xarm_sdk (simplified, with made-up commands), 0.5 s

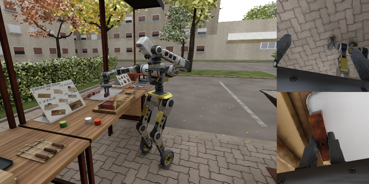R 436 -343 74, 0 0 -100, 50 -87 0, 19. L 464 419 323, 0 0 -100, 0 -100 0, 110. Base. Camera 1239 1118 518, -64 -73 -26, -75 66 -1
right.set_servo_cartesian([435.8, -342.8, 73.8, -179.9, -0.2, 29.9])
right.set_gripper_position(147)
left.set_servo_cartesian([464.5, 418.5, 322.7, 180.0, 0.0, 0.1])
left.set_gripper_position(850)
base.move(0.0, 0.0, 0.0)

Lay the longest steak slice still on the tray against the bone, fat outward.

right.set_servo_cartesian([436.2, -342.8, 135.8, -179.8, 0.3, 29.9])
right.set_gripper_position(121)
left.set_servo_cartesian([464.4, 418.6, 322.7, 180.0, 0.0, 0.1])
